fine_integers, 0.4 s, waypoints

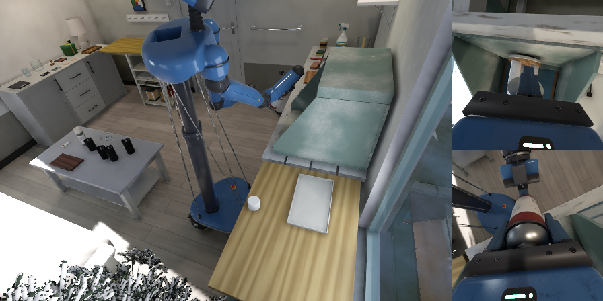R 505 189 1091, -34 36 -87, 72 70 1, 69. L 463 226 969, 59 -63 -50, 72 69 -2, 0. Base. Camera 65 -1308 1993, 0 75 -66, 99 -11 -12
50506,18914,109089,-10283,-24455,-2845,6855,46265,22569,96903,8318,19719,-5026,0,0,0,0

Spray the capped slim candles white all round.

49643,19357,107326,-10369,-24406,-2900,6651,46879,22319,98316,8313,19320,-4978,0,4,-6,-1
